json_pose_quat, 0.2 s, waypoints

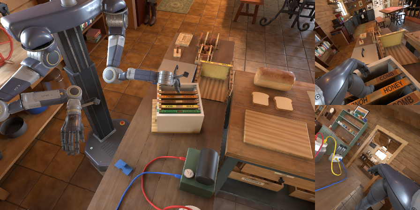R 410 -340 292, 44 -37 -82, 63 -52 57, 96, tips 15 -12 123, 21 106 124, 4 106 125, -13 107 122, -28 104 102. L 460 299 203, 24 25 -94, 66 -75 -3, 29, tips 15 -24 125, 24 -68 126, 6 -68 125, -10 -42 60, -22 -40 54. Base. Camera 961 -433 1065, -44 48 -76, 74 67 -1
{"right": {"position": [0.410, -0.340, 0.292], "rotation": [0.272, 0.864, 0.405, 0.125], "gripper": 0.096, "thumb": [0.015, -0.012, 0.123], "index": [0.021, 0.106, 0.124], "middle": [0.004, 0.106, 0.125], "ring": [-0.013, 0.107, 0.122], "little": [-0.028, 0.104, 0.102]}, "left": {"position": [0.460, 0.299, 0.203], "rotation": [0.074, -0.921, -0.348, -0.159], "gripper": 0.029, "thumb": [0.015, -0.024, 0.125], "index": [0.024, -0.068, 0.126], "middle": [0.006, -0.068, 0.125], "ring": [-0.010, -0.042, 0.060], "little": [-0.022, -0.040, 0.054]}, "base": [0.000, 0.000, 0.000]}

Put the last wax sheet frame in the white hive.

{"right": {"position": [0.410, -0.339, 0.292]}, "left": {"position": [0.459, 0.300, 0.219], "index": [0.023, -0.068, 0.126], "ring": [-0.010, -0.042, 0.064], "little": [-0.021, -0.039, 0.056]}}
